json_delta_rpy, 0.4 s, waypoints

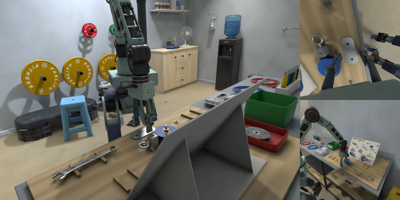R 485 -54 57, 0 0 -100, -91 -41 0, 65. Base. Camera 1168 -242 424, -89 29 -35, 32 95 -4

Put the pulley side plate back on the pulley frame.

{"arm": {"position": {"x": 0.9, "y": -0.2, "z": -20.2}, "rotation": {"roll": 0.0, "pitch": 0.0, "yaw": 0.1}}, "base": {"forward": 0.1, "left": -0.1, "turn_left": 0.0}}
